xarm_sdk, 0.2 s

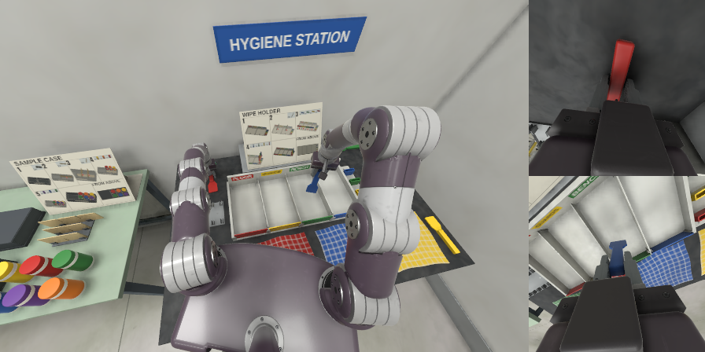R 495 -146 254, 13 0 -99, 0 -100 0, 27. L 565 420 9, -1 -1 -100, 42 -91 0, 31. Base. Camera 16 13 867, 57 9 -82, 16 -99 0
right.set_servo_cartesian([495.1, -146.3, 254.3, 179.9, -7.5, 0.2])
right.set_gripper_position(246)
left.set_servo_cartesian([565.2, 420.2, 9.1, 179.9, 0.5, 24.7])
left.set_gripper_position(280)
base.move(0.0, 0.0, 0.0)

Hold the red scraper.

right.set_servo_cartesian([495.1, -146.2, 254.5, 179.9, -7.5, 0.2])
right.set_gripper_position(157)
left.set_servo_cartesian([565.2, 420.3, 9.3, 179.9, 0.6, 24.7])
